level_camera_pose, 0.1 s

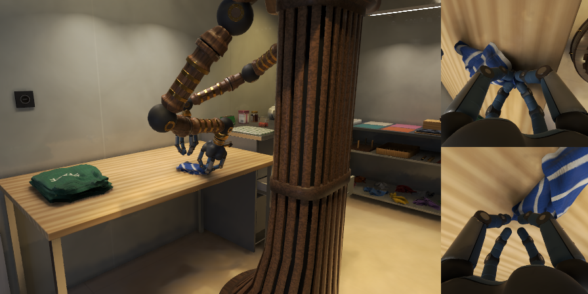R -199 437 1789, 0 100 0, -84 0 -55, 27, tips 0 -24 179, 23 0 179, 0 23 178, -23 0 178. L -72 484 1594, -34 88 33, 94 33 7, 7, tips 0 15 174, 15 1 173, 0 -12 173, -15 0 173. Base. Camera 1319, 0 22 98, 100 0 0
R450609697500600500416500445027t500500500i500500500m500500500r500500500 L482621649466588533594533507007t500500500i500500500m500500500r500500500 B500500500

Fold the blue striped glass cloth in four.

R451608696500600500416500445036t500495500i506500500m500506500r494500500 L482621649466588532594533507000t500479485i469499476m500530477r531500478
